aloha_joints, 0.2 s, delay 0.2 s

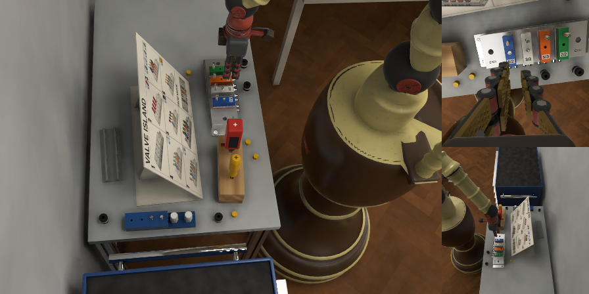R joints 23 0 35 111 -2 33 -16, 430 -172 212, 1 -2 -100, -9 -100 2, 15. Torso joints 313. Base. Camera 617 617 1280, -11 -45 -89, -99 10 7
[0.397, -0.001, 0.603, 1.942, -0.031, 0.580, -0.278, 0.12, 0.313, 0.000, 0.000, 0.000]

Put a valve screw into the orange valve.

[0.206, -0.118, 0.544, 2.000, -0.019, 0.709, 0.146, 0.12, 0.313, 0.000, 0.000, 0.000]
